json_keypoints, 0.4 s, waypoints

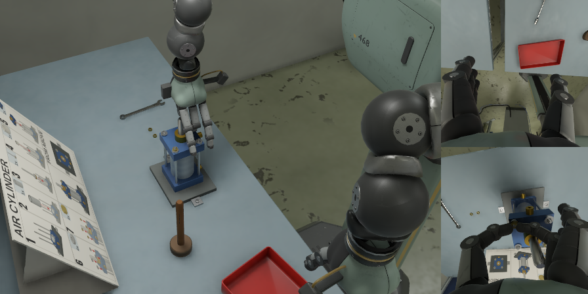R 490 -194 156, 0 1 -100, 5 100 1, 4, tips 0 -12 129, 23 79 144, 0 10 131, -23 88 141. L 536 401 340, 0 0 -100, 0 -100 0, 126, tips 0 76 145, 23 -74 147, 0 -74 147, -23 -74 147. Base. Camera 866 606 996, -35 -60 -72, -88 47 4
{"right": {"points": [489.8, -194.9, 275.9, 488.9, -205.9, 155.8, 490.1, -182.0, 156.0], "thumb": [0.0, -11.7, 129.2], "index": [23.0, 79.0, 144.0], "middle": [0.0, 9.9, 131.1], "ring": [-23.0, 88.2, 140.6]}, "left": {"points": [536.7, 401.2, 460.1, 536.4, 328.0, 340.2, 536.5, 474.1, 340.0], "thumb": [0.0, 75.7, 144.9], "index": [23.0, -74.1, 146.5], "middle": [0.0, -74.1, 146.5], "ring": [-23.0, -74.1, 146.5]}, "base": [0.0, 0.0, 0.000]}

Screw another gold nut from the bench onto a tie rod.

{"right": {"points": [489.5, -194.7, 275.6, 496.9, -206.0, 155.5, 481.7, -182.2, 155.6], "thumb": [0.0, -13.3, 129.3], "index": [23.0, 82.9, 142.2], "middle": [0.0, 12.1, 131.2], "ring": [-23.0, 88.3, 140.4]}, "left": {"points": [536.7, 401.4, 460.1, 536.4, 328.0, 340.2, 536.5, 474.1, 339.9]}, "base": [0.0, 0.1, 0.000]}
